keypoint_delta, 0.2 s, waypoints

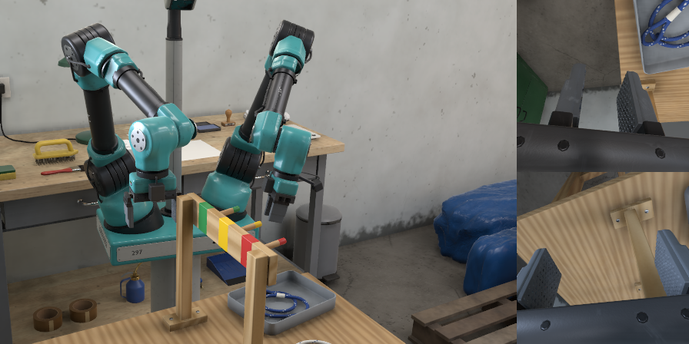R -211 577 1334, 0 100 0, 93 0 38, 94. L 70 634 1518, -21 97 -9, 21 -5 -98, 34. Camera 816, 2 32 95, 100 -5 0

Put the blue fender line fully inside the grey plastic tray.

done
